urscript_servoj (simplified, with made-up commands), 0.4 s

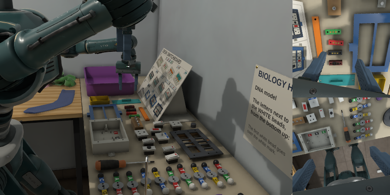R joints 120 25 -86 106 -59 98 -96, 349 -51 389, 0 0 -100, 0 -100 0, 110. L joints 48 60 -45 103 -107 101 -72, 442 342 139, 0 -1 -100, -97 26 0, 59. Torso joints 405. Base. Camera 203 -884 562, 24 90 -35, 97 -25 4
right: servoj([2.0981, 0.4395, -1.5084, 1.8474, -1.0297, 1.7038, -1.6803])
right: rq_move(0)
left: servoj([0.8404, 1.0432, -0.7922, 1.7917, -1.8761, 1.7545, -1.2491])
left: rq_move(119)
set_torso([0.405])
set_base([0.000, 0.000, 0.0000])

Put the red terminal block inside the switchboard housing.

left: servoj([0.7946, 0.9602, -0.8368, 1.6623, -1.9756, 1.6477, -1.1551])
